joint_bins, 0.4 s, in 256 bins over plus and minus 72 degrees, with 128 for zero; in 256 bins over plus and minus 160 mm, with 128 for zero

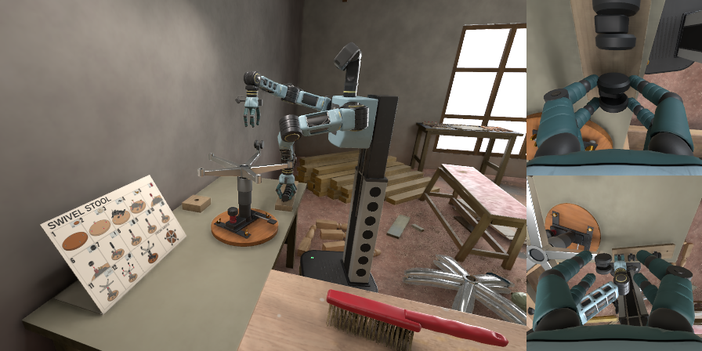R joints 103 2 -81 54 -84 105 -24, 535 3 470, 0 0 -100, -22 -98 0, 58, tips 19 -37 131, 19 37 131, -19 37 131, -19 -36 131. L joints 83 8 -130 98 -105 51 -90, 340 16 74, 0 0 -100, -99 13 0, 36, tips 19 25 130, 19 -27 131, -19 -27 131, -19 26 131. Torso joints 733. Base. Camera 384 1359 670, 6 -94 -34, -100 -7 2

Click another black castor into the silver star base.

128 128 128 128 128 128 128 131 128 128 128 128 128 128 128 128 128 128 128 128 133 130 130 134 130 131 129 49 128 128 128 128 128 128 128 128 128 128 128 128 128 128 128 128
